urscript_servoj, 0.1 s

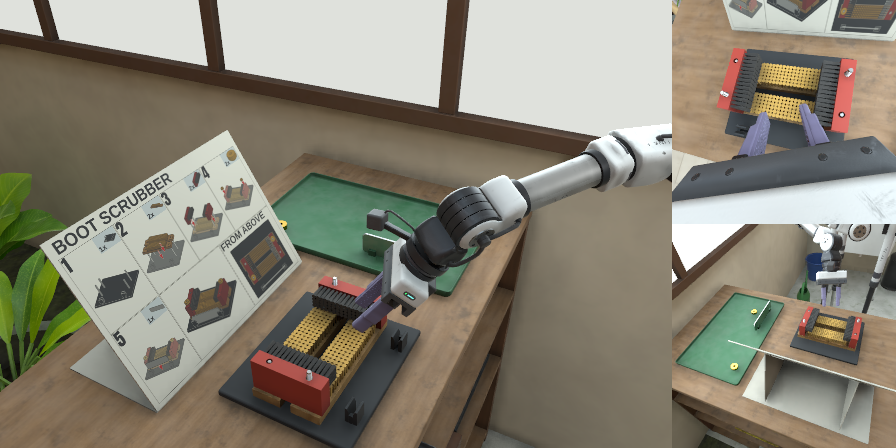R joints 70 108 -86 128 -97 51 39, 729 38 127, 54 29 -79, 48 -88 1, 43. Torso joints 591. Base. Camera 373 601 729, 48 -68 -55, -82 -57 -2
servoj([1.2274, 1.8793, -1.5002, 2.2415, -1.6851, 0.8838, 0.6737])
rq_move(156)
set_torso([0.591])
set_base([0.000, 0.000, 0.0000])

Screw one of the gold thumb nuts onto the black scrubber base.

servoj([1.2994, 1.8651, -1.4800, 2.1970, -1.4681, 0.9473, 0.3410])
